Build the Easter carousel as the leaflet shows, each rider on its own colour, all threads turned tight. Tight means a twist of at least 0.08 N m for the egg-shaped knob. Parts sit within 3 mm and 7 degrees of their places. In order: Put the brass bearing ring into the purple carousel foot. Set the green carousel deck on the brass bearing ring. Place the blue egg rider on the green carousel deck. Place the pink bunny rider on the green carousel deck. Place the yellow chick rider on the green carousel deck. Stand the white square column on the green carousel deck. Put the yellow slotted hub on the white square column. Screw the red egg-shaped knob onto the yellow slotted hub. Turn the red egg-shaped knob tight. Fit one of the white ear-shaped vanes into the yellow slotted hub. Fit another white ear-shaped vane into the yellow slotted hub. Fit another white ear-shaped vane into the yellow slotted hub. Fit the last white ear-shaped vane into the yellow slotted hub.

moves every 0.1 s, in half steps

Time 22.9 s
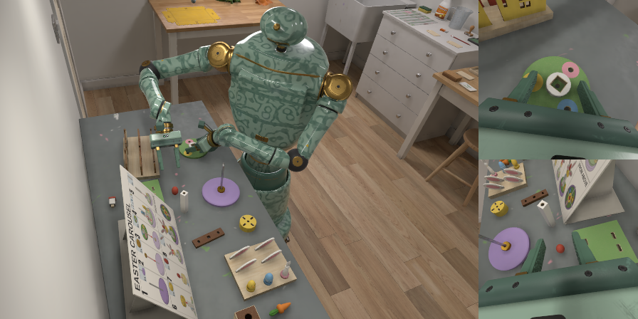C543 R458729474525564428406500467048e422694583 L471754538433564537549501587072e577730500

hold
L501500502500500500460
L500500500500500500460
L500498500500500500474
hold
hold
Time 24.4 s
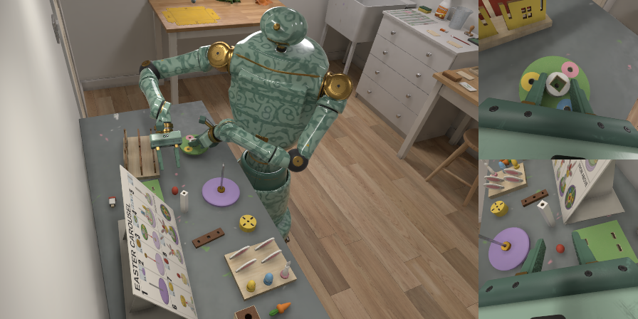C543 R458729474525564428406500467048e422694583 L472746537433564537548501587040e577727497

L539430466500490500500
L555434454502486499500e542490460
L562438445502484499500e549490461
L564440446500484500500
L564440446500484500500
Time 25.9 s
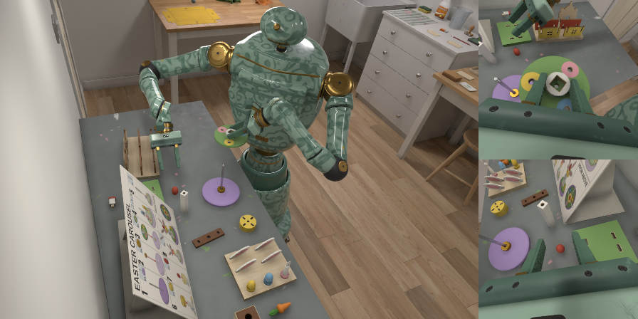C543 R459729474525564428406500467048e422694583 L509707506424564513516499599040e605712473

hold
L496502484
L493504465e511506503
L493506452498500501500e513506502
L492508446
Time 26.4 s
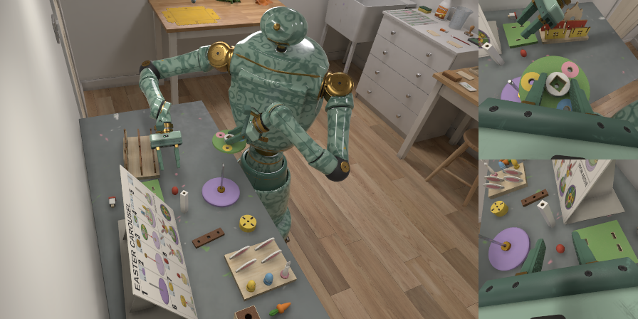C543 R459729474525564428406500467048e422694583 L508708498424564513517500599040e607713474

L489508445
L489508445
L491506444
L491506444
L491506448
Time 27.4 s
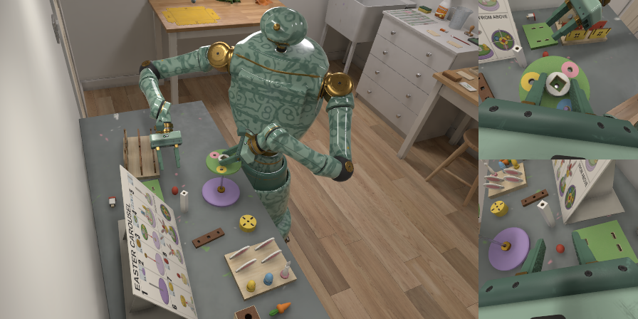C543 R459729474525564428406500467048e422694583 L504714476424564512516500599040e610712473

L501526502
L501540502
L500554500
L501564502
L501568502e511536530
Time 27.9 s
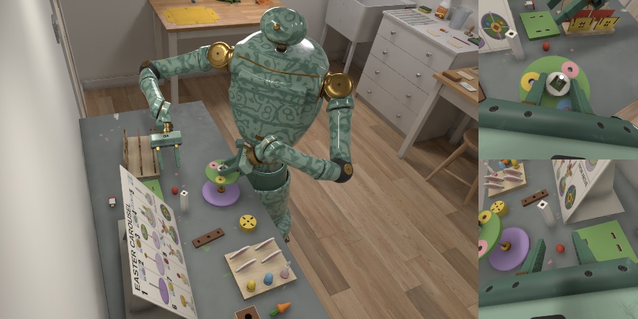C543 R459729474525564428406500467048e422694583 L504728476424564512517500599040e612718477

L501568502
L501566502
L503562501
L501548502
L501534502
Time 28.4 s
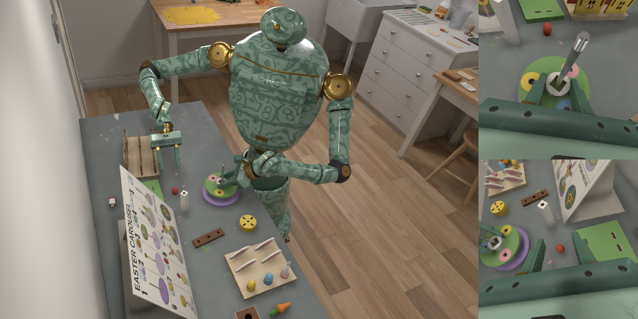C543 R459729474525564428406500467048e422694583 L504745476424564512517500599040e614725484

L500522500
L500514500
L501506502
hold
hold
L500500500500500500520
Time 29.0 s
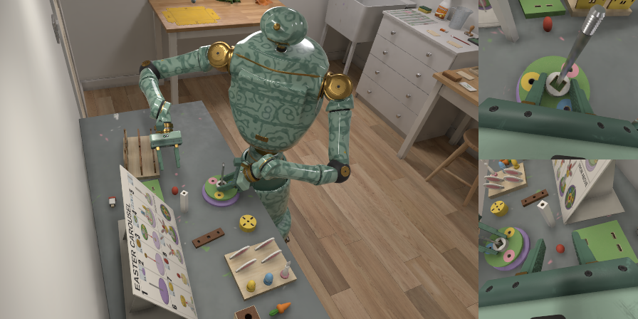C543 R459729474525564428406500467048e422694583 L504748476424564512517501599040e615726485

hold
hold
hold
L509492500
L521480498
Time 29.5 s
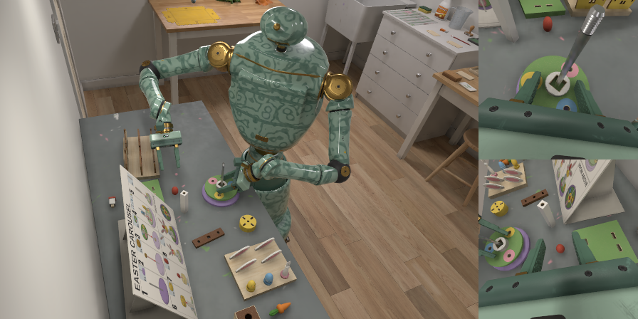C543 R458729474525564428406500467048e422694583 L504747476424564512516501599060e615726485

L534468487500494500500
L542462469499486498500
L540468455501478497500
L530482444501470497500
L523492436501466497500
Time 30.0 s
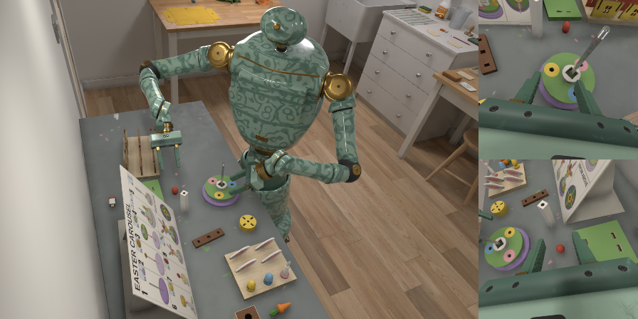C543 R459729474525564428406500467048e422694583 L514739466424565500500500600060e624723484

L522494434500466496500
L525494435500464496488
L523494436500464496500e501502502
L523494436500464496500
L525494435500464496500
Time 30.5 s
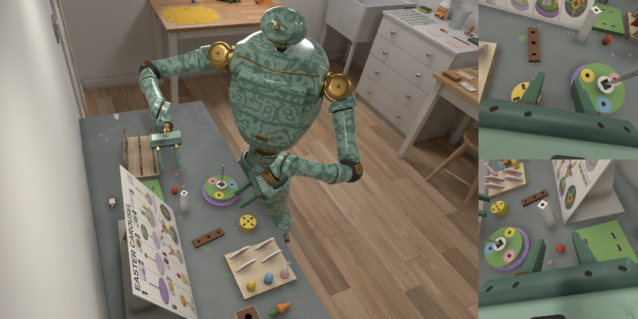C543 R459729474525564428406500467048e422694583 L521738448431568475466500594048e625722483

L525492435501464497500
L526494437503464496500e501476479
L526494437502464495500e512446458
L526492437500464496500e516426449
L528492436501464497500e512422453
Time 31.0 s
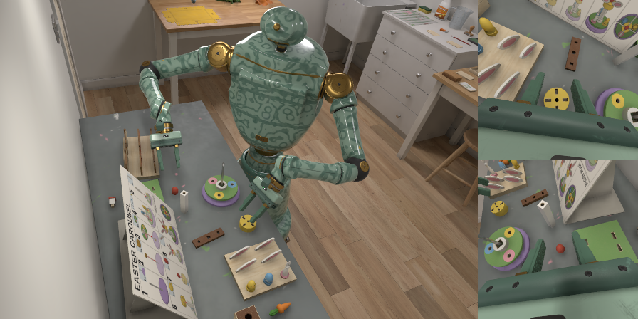C543 R459729474525564428406500467048e422694583 L528736430446571455436500577048e626712475

L529492438503464496500e504426460
L529494440503464496500e496434466
L529494438504464498500e488444472
L529492438504464498500e482452478
L528492441504464498500e477462482
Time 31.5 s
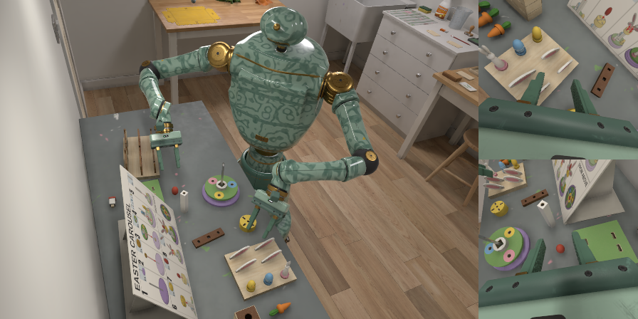C543 R459729474525564428406500467048e422694583 L536734413465573441414500551048e624695467

L528492441504464498500e475468486
L529492442504466498500e471474488
L527492443503466496500e467474488
L527492443503464496500e462466488
L526498446502466499500e461466491
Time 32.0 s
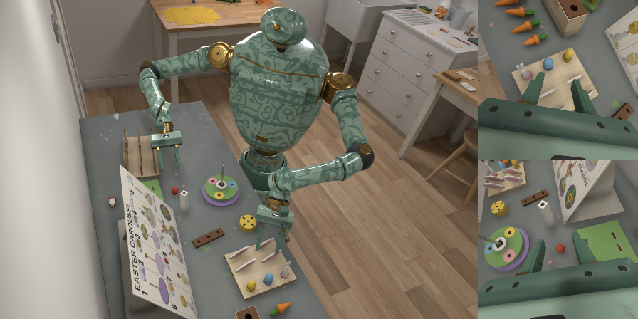C543 R459729474525564428406500467048e422694583 L544733396488575436402500519048e616686463

L523510450502472499500e461478493
L516520462502480499500e464490496
L507524478e477496499
L502518490e487496500
hold
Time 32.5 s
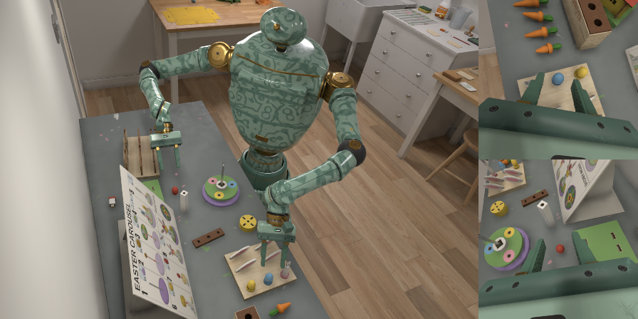C543 R458729474525564428406500467048e422694583 L547737387498576436400500504048e608683462

L499500503500500500500
hold
hold
hold
L498514492498500501500
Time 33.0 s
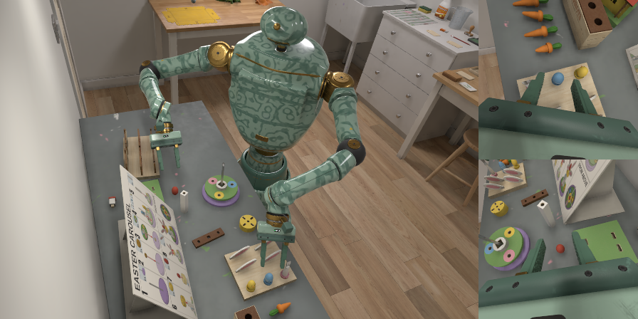C543 R459729474525564428406500467048e422694583 L547738387498576436400500504048e608683462

L495530482496500502500e478508500
L494540480e472506503
L497540481498500501500e472510503
L500530487
L500520491498500501500
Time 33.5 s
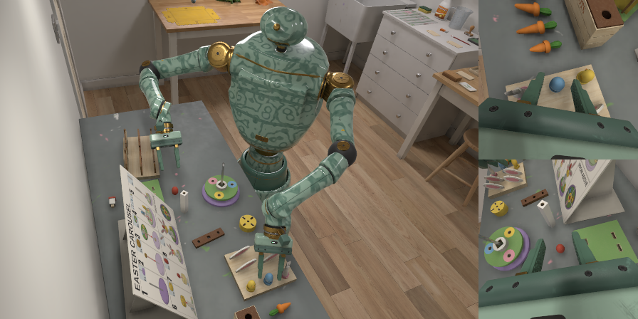C543 R459729474525564428406500467048e422694583 L546747382497575434400499503048e601686463

L500510496
hold
L501498502
L501498502500500500467
hold
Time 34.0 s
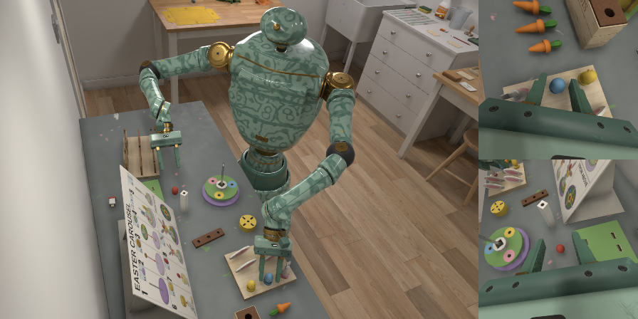C543 R459729474525564428406500467048e422694583 L546749382497575434400499504026e600687463

hold
hold
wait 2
L500480500
L499458503
L497448515500506500500
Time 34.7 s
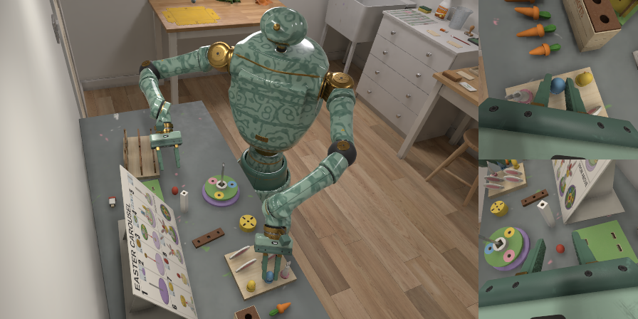C543 R459729474525564428406500467048e422694583 L546744382497575434400499504024e602684462

L491448530500516500500
L484464547502526499500
L478482561502532499500
L475490569500534500500
L474492572501536502500
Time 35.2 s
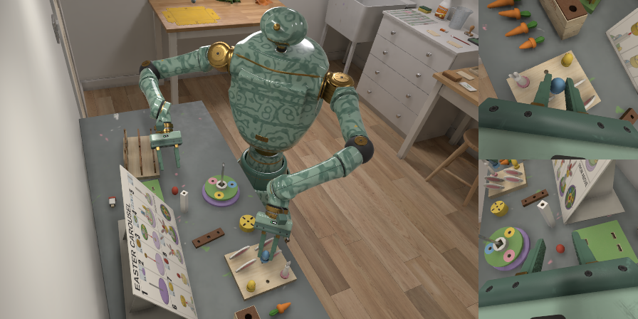C543 R459729474525564428406500467048e422694583 L541736395482575436404500528024e614678461

L474494572503538501500
L474494572502538499500
L473492575500536500500
L473492575501536502500
L475492574503536501500e520490503
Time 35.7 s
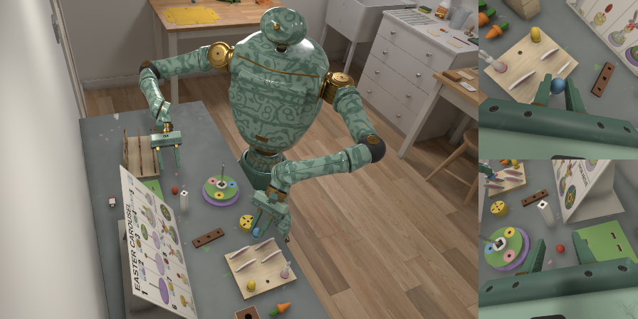C543 R459729474525564428406500467048e422694583 L534734415461575447419500559024e623677462

L475494574502538499500e517488502
L475494574500538500500e514492502
L476496576500536500500
L478496575503536501500
L478498575503536501500
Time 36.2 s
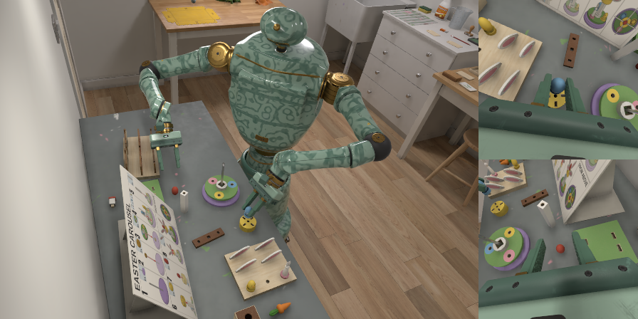C543 R459729474525564428406500467048e422694583 L527733436446576464444500583024e627675463

L476498576500536500500
L476498576500538500500
L478498575500538500500e495490498
L479498576500536500500e487490498
L479498576502536499500e485492497
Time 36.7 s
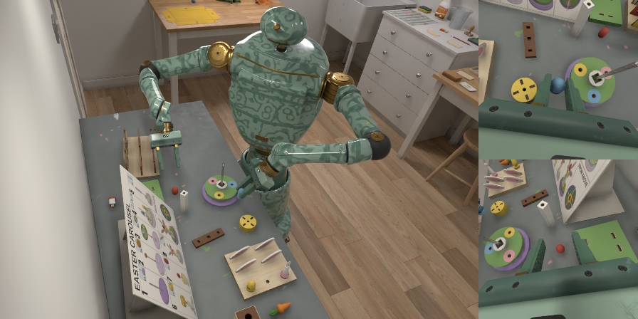C543 R459729474525564428406500467048e422694583 L520733456437576484476501597024e625674463

L481500575502536499500e482494496
L480500574500536500500e479494495
L481500573501534502500e476494497
L484504565501530502500
L487512554500526500500
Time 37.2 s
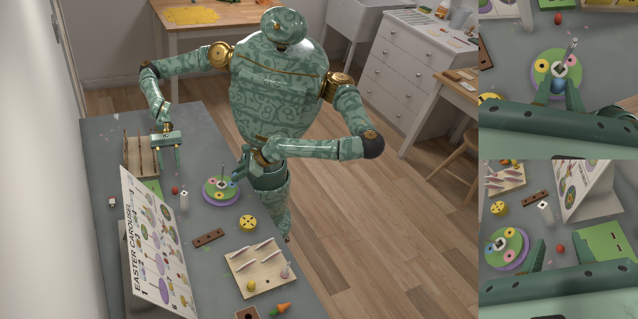C543 R459729474525564428406500467048e422694583 L515734476435576505509500600024e619673462

L492520533500516500500
L498524513500506500500
L501516502
hold
hold
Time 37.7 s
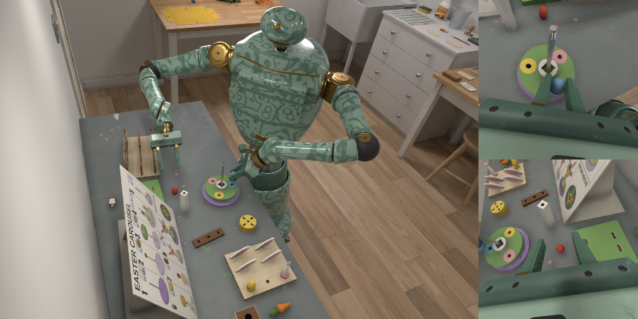C543 R459729474525564428406500467048e422694583 L514738480436576510516500599024e616675461

L501508502
L499516503499500503500
L498516501
L500514500
L501512502
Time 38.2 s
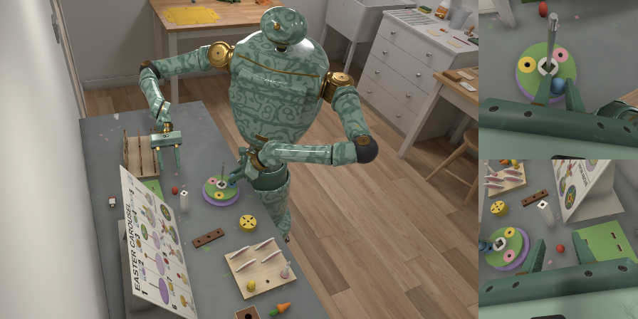C543 R459729474525564428406500467048e422694583 L513742481435575510516501599024e616678462

L501512502
L500512500
L500512500
hold
hold
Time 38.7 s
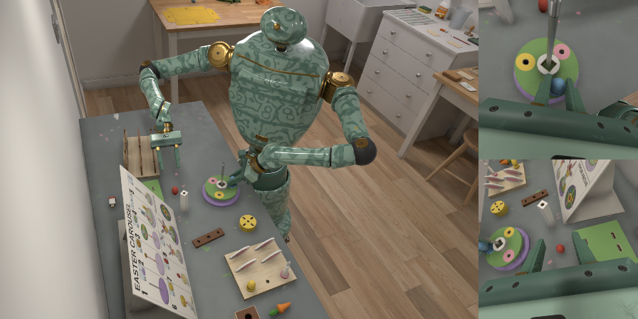C543 R459729474525564428406500467048e422694583 L513745481435575510516501599024e616680462

hold
L503498485
L506498468
L499498460
L492500459e492488497
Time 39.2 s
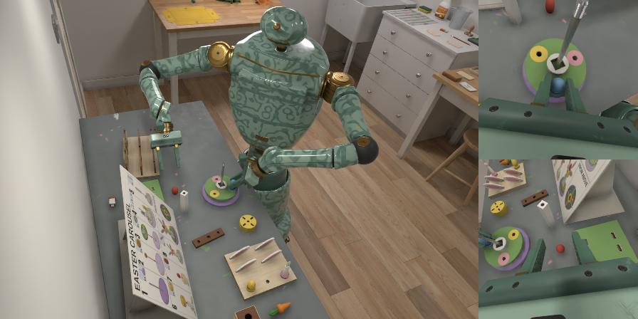C543 R459729474525564428406500467048e422694583 L514744475435576510516501599024e617679462

L482500462e480490497
L475498466
L474498475
L477500485
L487500493
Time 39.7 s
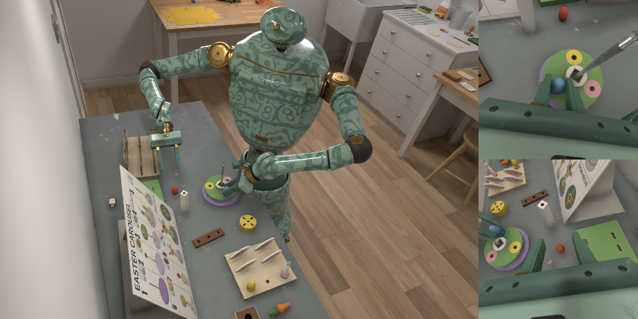C543 R459729474525564428406500467048e422694583 L508745467435576510516501599024e611678461

L496498497
L500498500
hold
L501500502500500500514
hold
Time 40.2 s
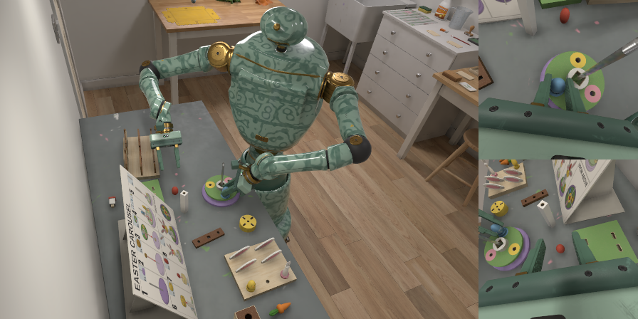C543 R459729474525564428406500467048e422694583 L507744466435576510516501599029e611678461

hold
hold
L503496501
L512484498
L528472492
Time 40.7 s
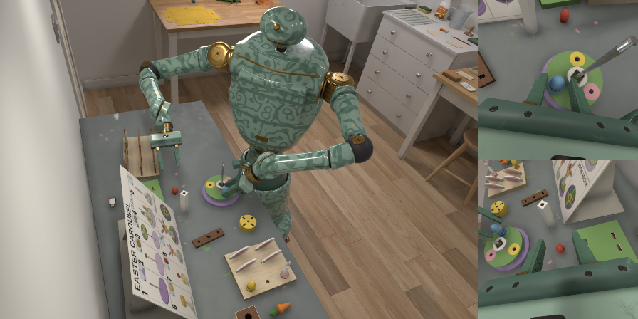C543 R458729474525564428406500467048e422694583 L509742466435576510516501599038e612677461

L545466479499496503500
L558466463499494503500
L564474442500490504500
L565488426500486504500
L564494419501484506500
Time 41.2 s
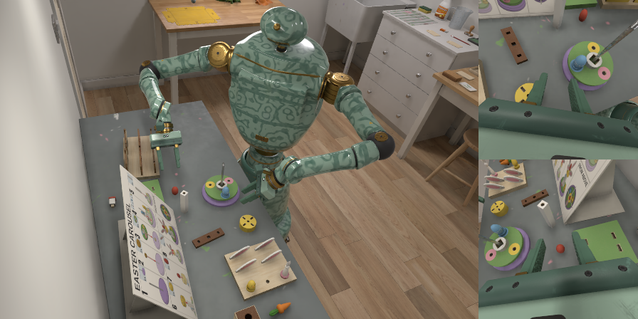C543 R459729474525564428406500467048e422694583 L526736451432573503507502600038e629674464

L564494419501484506500
L565492417500484504500
L566494418498484505500e543506518
L566494418499484507500e538504516
L565494417499484507500
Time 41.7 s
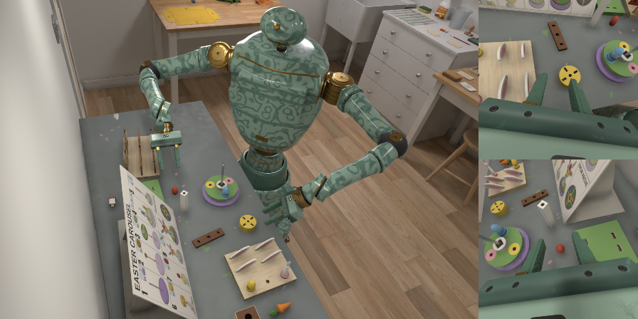C543 R459729474525564428406500467048e422694583 L544734428428569493491501600038e642677469

L565494417500484504500
L565492417500482504500
L566492418499482507500
L566492418499484507500
L563494422498484505500
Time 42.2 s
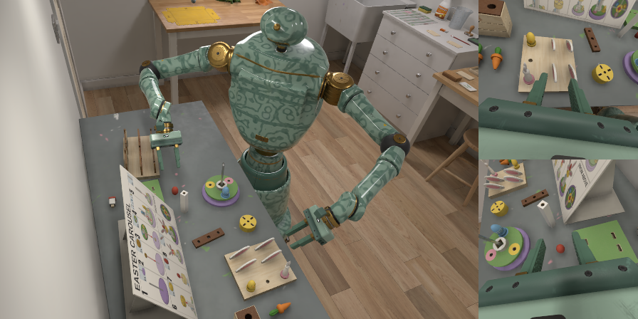C543 R459729474525564428406500467048e422694583 L563732405426564481476500597038e647680471

L555496428498486505500
L540504443500488504500
L523514457499490503500
L502520474
L489522488
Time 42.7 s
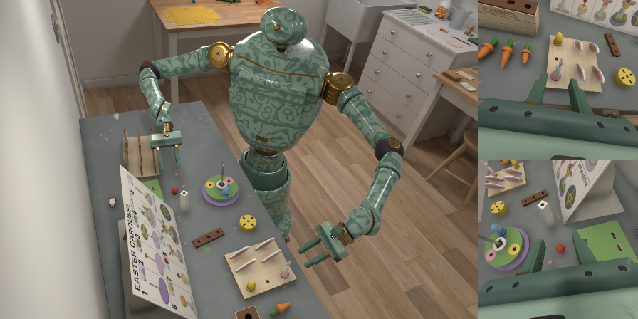C543 R459729474525564428406500467048e422694583 L570735393425562475468500595038e643684470

L491512496
hold
L501500502
hold
hold
hold
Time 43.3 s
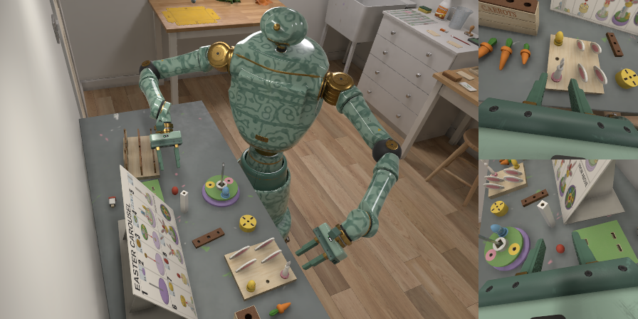C543 R459729474525564428406500467048e422694583 L569737393426562475468500595038e641686470

L490510498
L478522498
L470530495
L467534492
L469532493
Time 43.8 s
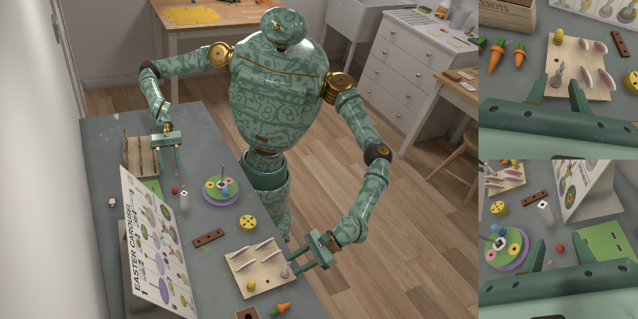C543 R459729474525564428406500467048e422694583 L562744391426562475468500595038e635690468

L474526493
L481518494
L487514496
hold
hold
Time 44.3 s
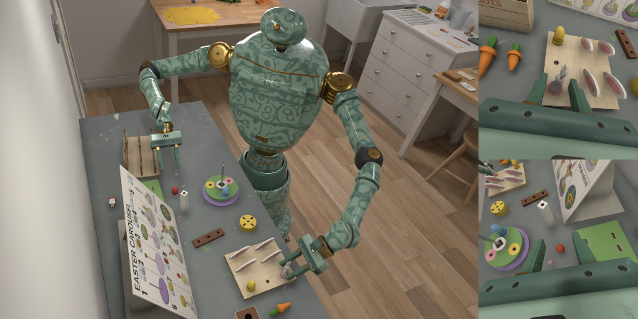C543 R459729474525564428406500467048e422694583 L558748390426562475468500595038e628693467

hold
L501498502500500500469
hold
hold
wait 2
L500500500
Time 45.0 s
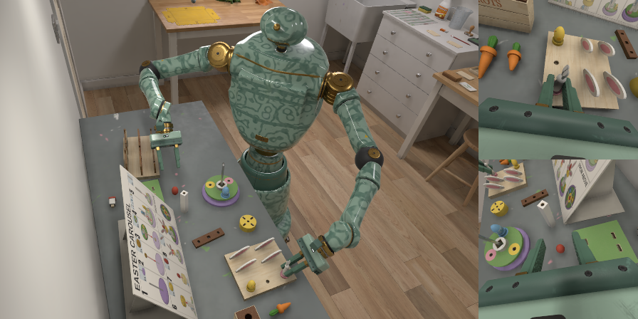C543 R459729474525564428406500467048e422694583 L558748390426562475468500595016e628693467

hold
hold
hold
L500480500
L499458503
L499440519500502500500
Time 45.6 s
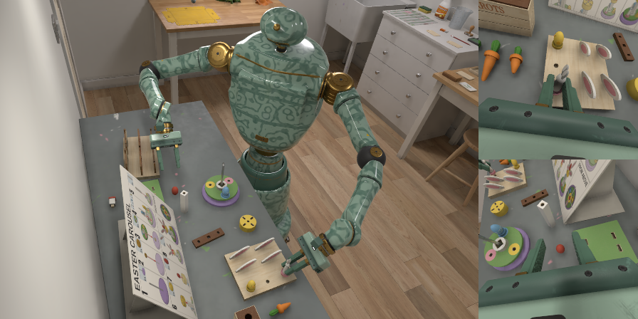C543 R459729474525564428406500467048e422694583 L558744390426562475468500595016e630690466

L496438540500504500500
L490448568500508500500e561458513
L484462591500512500500e562462520
L481470602501512502500e553468520
L477474607501512502500e543472518
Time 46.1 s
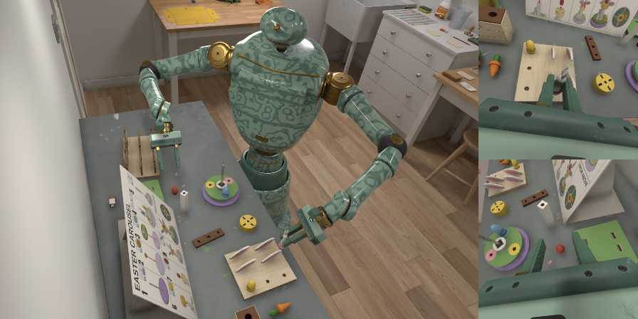C543 R459729474525564428406500467048e422694583 L555731409424562480475501597016e646680471

L468480607502514499500e530478514
L460486604502514499500e514482506
L452494599502514499500e502484499
L444498597501514502500e486486491
L441502594501512502500e475488486
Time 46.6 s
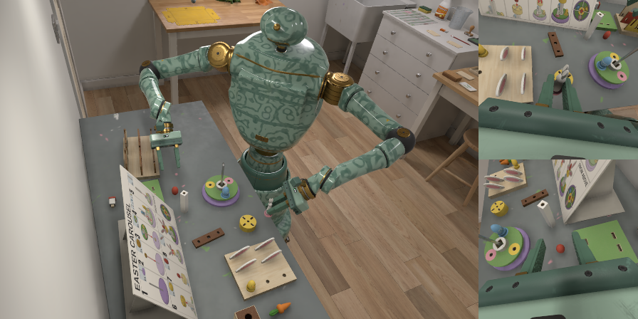C543 R459729474525564428406500467048e422694583 L543728437422562489487500599016e649674472

L441506594500512500500
L441508594502512499500
L440506592502512499500
L440504592500512500500
L440504592500512500500
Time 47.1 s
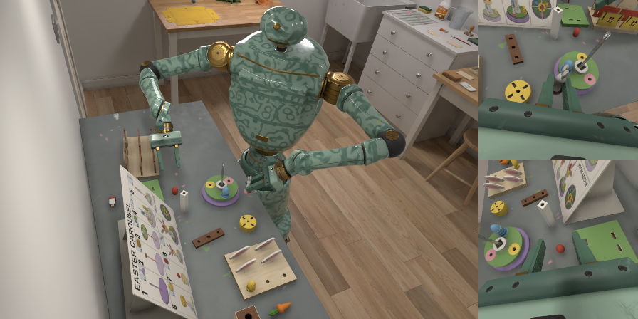C543 R459729474525564428406500467048e422694583 L525730463422562498498500600016e638675466

L442506591500510500500
L445508585500510500500
L454510571501510502500
L466514556501508502500e457526495
L481522533
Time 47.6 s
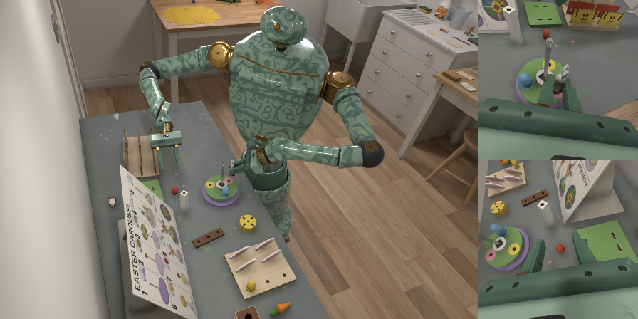C543 R459729474525564428406500467048e422694583 L511733484422562506507500600016e623685464

L493526513
L499516503
hold
hold
L502508499
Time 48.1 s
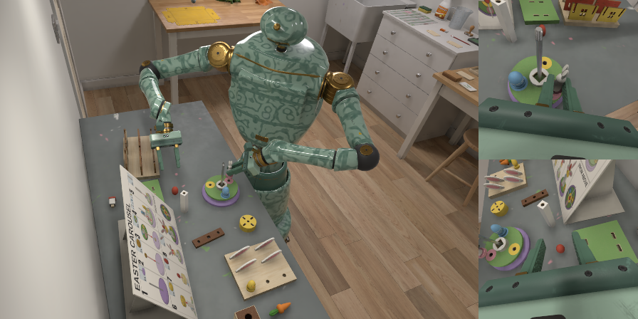C543 R459729474525564428406500467048e422694583 L510737485422562506507500600016e622688464

L502518499
L501518502
L501512502
L500510500
L500512500
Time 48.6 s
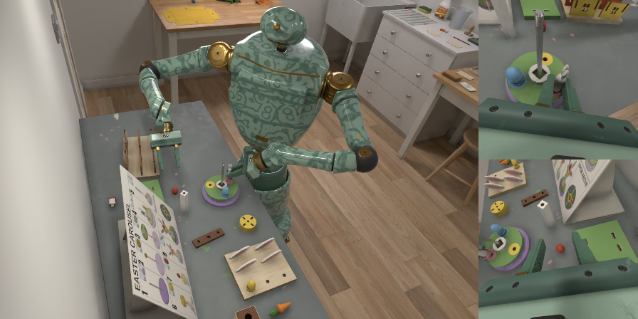C543 R459729474525564428406500467048e422694583 L510741485422562506507500600016e622691465

L501512502
L501510502
L500506500
hold
hold
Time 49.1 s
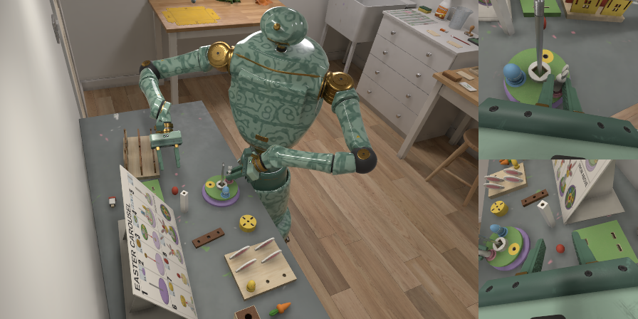C543 R459729474525564428406500467048e422694583 L510744485422562506508500600016e622693465

hold
hold
hold
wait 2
L511500487
L520500474
